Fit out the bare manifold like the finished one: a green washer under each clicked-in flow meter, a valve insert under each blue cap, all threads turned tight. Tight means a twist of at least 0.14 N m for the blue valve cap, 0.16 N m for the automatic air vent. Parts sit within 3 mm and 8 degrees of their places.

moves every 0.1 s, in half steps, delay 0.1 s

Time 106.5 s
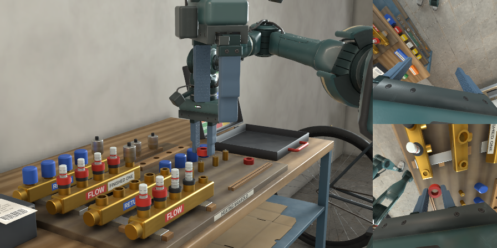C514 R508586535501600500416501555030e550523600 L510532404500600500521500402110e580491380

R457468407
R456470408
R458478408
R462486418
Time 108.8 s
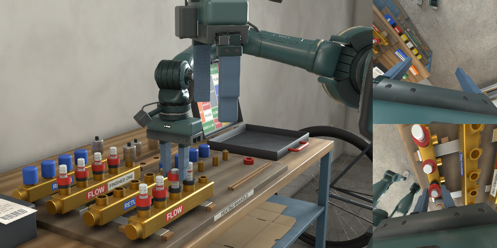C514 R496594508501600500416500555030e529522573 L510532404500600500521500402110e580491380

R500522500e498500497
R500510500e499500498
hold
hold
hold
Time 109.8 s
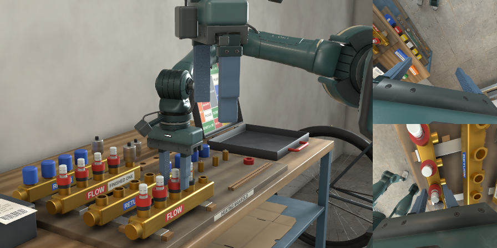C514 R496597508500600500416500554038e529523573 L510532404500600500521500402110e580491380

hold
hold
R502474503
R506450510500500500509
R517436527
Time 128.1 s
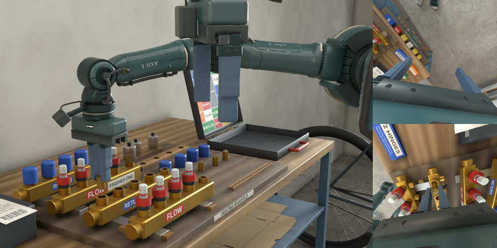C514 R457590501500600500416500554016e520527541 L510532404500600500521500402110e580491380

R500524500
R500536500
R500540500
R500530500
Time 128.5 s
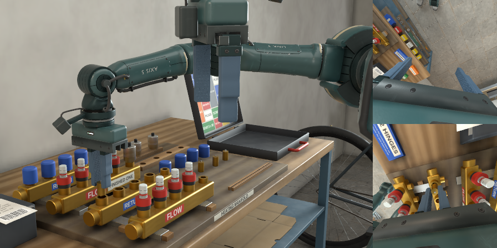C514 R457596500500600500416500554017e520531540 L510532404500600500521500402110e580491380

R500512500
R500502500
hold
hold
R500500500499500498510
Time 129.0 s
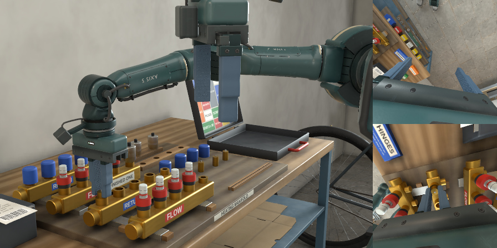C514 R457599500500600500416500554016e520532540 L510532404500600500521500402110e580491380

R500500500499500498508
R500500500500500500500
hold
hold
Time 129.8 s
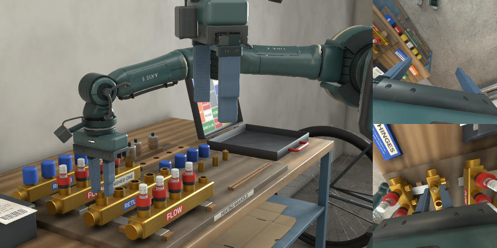C514 R459596504500600500416500554033e520530544 L510532403500600500521500402110e580491380

R542486568
R550492582
R555496586
R556500588e541482599
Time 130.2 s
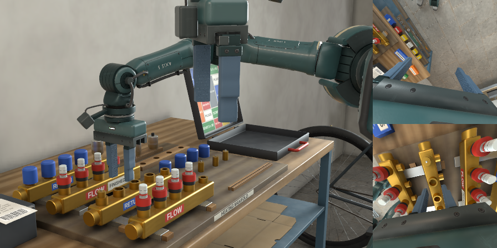C514 R471595522500600500416500554033e526525567 L510532404500600500521500402110e580491380

R554502589
R556504588
R556506588
R555506591
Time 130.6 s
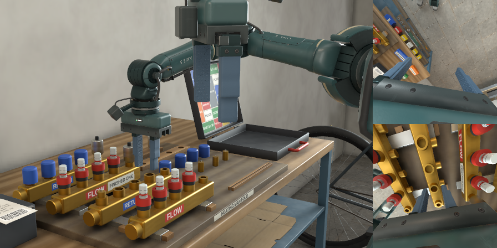C514 R481595539500600500416500554033e537524587 L510532404500600500521500402110e580491380

R555506591
R556508588
R556510588
R554510589
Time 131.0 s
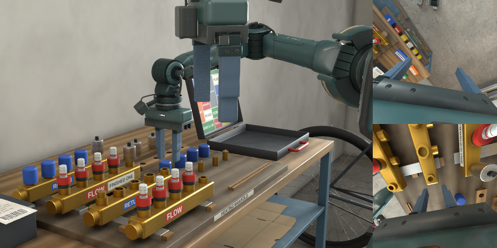C514 R495597561500600499416500554033e553528603 L510532404500600500521500402110e580491380

R554512589
R557514590
R554514584
R548516576
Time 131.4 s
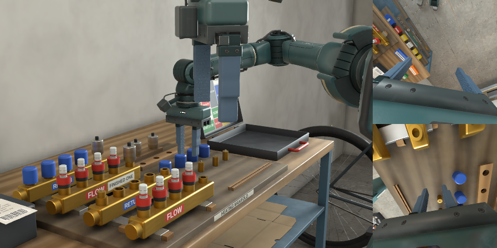C514 R507600580500600499416500554033e572534613 L510532404500600500521500402110e580491380

R540516562
R526516543
R511514519
R502510508
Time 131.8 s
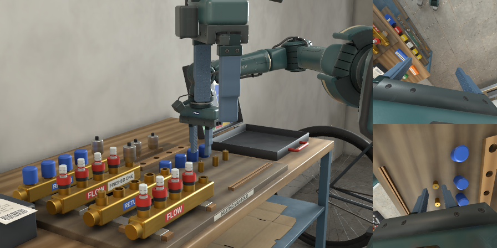C514 R512603587500600500416500554033e581538615 L510532404500600500521500402110e580491380

R501506502
hold
hold
hold
R498512501
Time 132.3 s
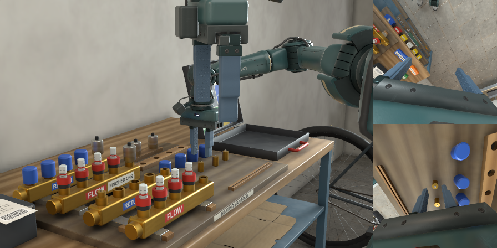C514 R512604588500600500416500554033e581538615 L510532404500600500521500402110e580491380

R498524501500500500492
R500532500
R500532500
R500522500
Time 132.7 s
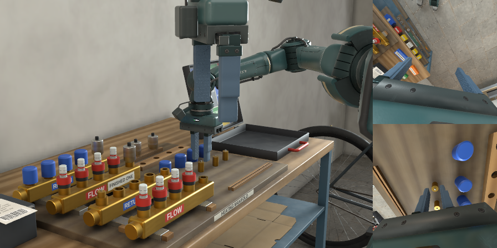C514 R512610588500600500416500554025e579537615 L510532404500600500521500402110e580491380

hold
R500502500
R500500500500500500488
hold
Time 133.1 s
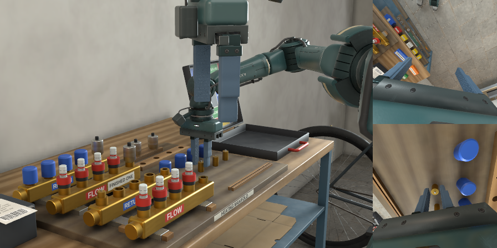C514 R512611588500600500416500554020e579537615 L510532404500600500521500402110e580491380

hold
R499502498
hold
R500502500500500500496
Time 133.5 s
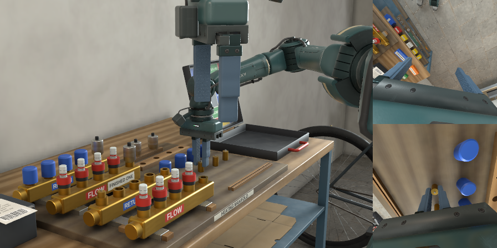C514 R512611587500600500416500554016e579537615 L510532404500600500521500402110e580491380

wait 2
R497482495
R491460485
R477448462
R464446440
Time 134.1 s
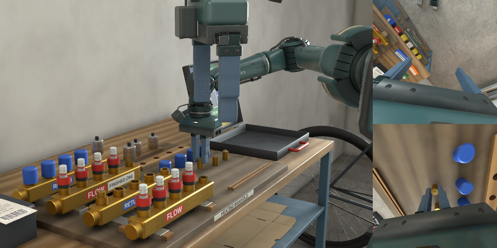C514 R510606585500600500416500554016e576536614 L510532404500600500521500402110e580491380

R454452428e433470475
R450462421e426462467
R447468417e421460459
R446472416
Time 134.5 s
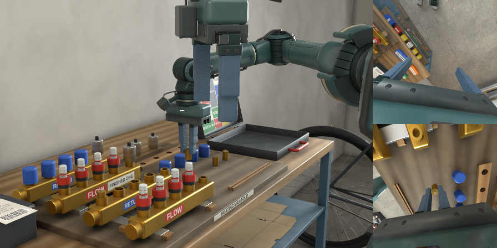C514 R500596569501600500416500554016e560529607 L510532404500600500521500402110e580491380

R447476413
R447480413
R447482413
R448484415
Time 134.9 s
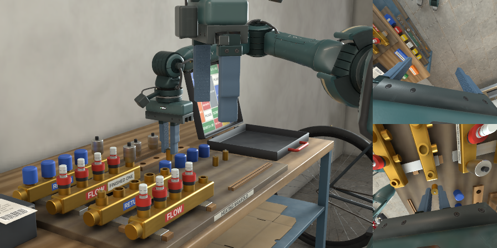C514 R487591547501600500416501554016e544523594 L510532404500600500521500402110e580491380

R448488415
R444488412
R444492412
R447494413e453494411
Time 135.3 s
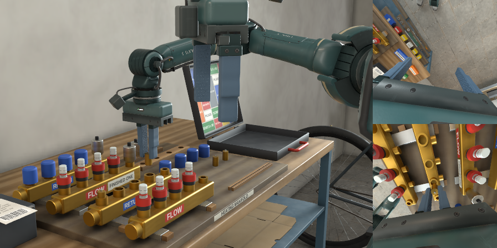C514 R475588528501600500416501554016e531522576 L510532404500600500521500402110e580491380

R451498420
R456500431
R470506450
R483510473
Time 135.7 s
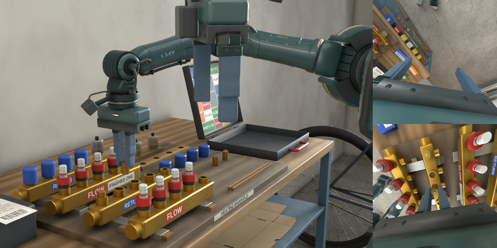C514 R466588514501600500416501554016e524523559 L510532403500600500521500402110e580491380

R493510488
R496506498
hold
R501502502
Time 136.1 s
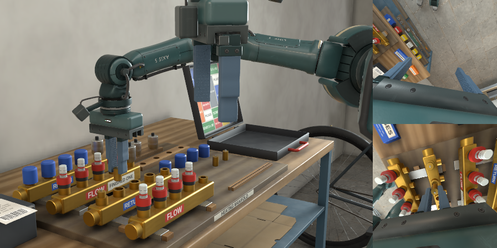C514 R465590512500600500416500554016e523524557 L510532404500600500521500402110e580491380

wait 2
R500500500
hold
R500502500
R500512500
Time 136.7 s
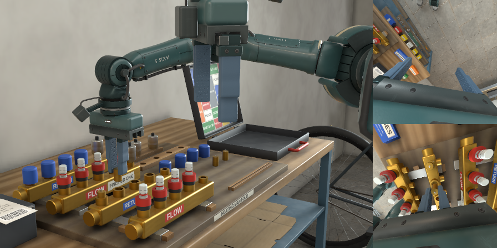C514 R465591512500600500416500554016e523524558 L510532404500600500521500402110e580491380

R503524501
R503536501
R500542500
R498530501
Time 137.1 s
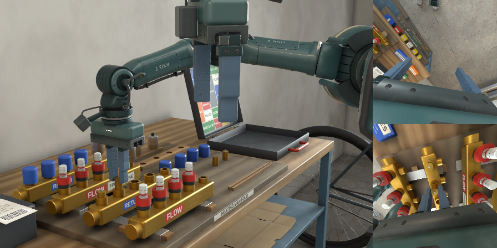C514 R465598512500600500416500554016e523527557 L510532404500600500521500402110e580491380

R500512500
R500502500
hold
hold
R500502500500500500510
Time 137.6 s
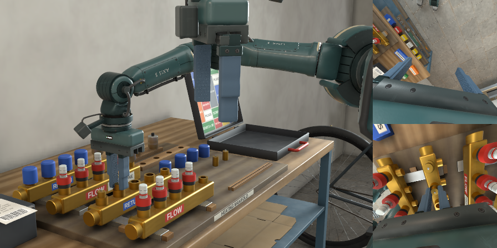C514 R465599512500600500416500554016e522528557 L510532404500600500521500402110e580491380

R500500500500500500508
hold
hold
hold
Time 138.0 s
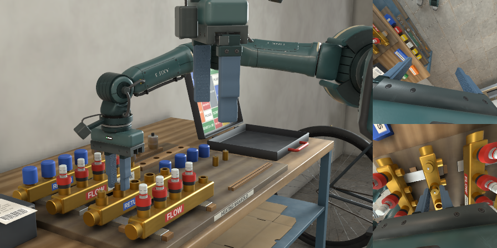C514 R465599512500600500416500554024e522528557 L510532404500600500521500402110e580491380

hold
R505490509
R513480522500500500509
R528482546
R544490569
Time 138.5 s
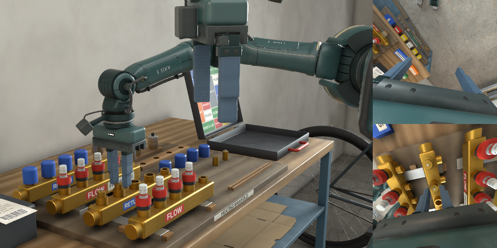C514 R467596515500600500416500554029e525525564 L510532403500600500521500402110e580491380

R553494583
R558498589500500500500
R559502590e555492586
R558506589
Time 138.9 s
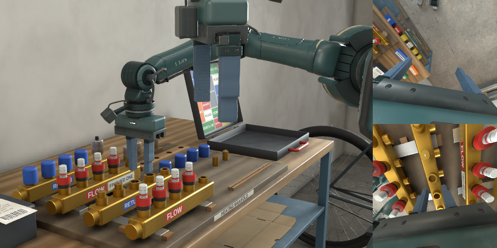C514 R479596533500600500416500554033e536523585 L510532404500600500521500402110e580491380

R558506589
R557506590
R557508590
R558508589
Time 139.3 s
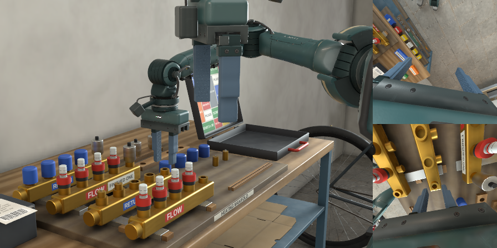C514 R492597553500600499416500554033e551526601 L510532404500600500521500402110e580491380

R559508590
R559510590
R558512591
R556510588
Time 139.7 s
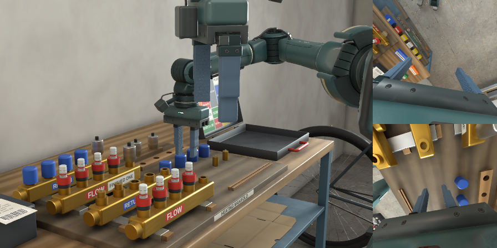C514 R505599573500600499416500554033e571534612 L510532404500600500521500402110e580491380

R558512589
R556512585
R553514580e578540509
R545512566e563532504
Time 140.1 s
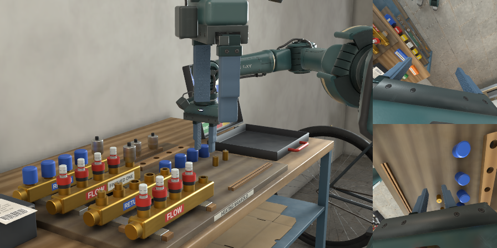C514 R518601594500600500416500554033e590542617 L510532404500600500521500402110e580491380

R529510543e538518500
R515510524
R505508509
R501506502
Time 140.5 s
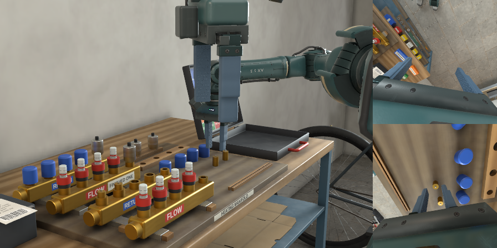C514 R523604600500600500416500554033e596545617 L510532404500600500521500402110e580491380

hold
hold
hold
R498510501
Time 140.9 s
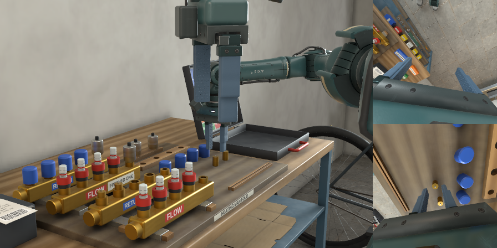C514 R523604600500600500416500554033e596545617 L510532404500600500521500402110e580491380

R498522501500500500492
R498530501
R500532500
R500522500
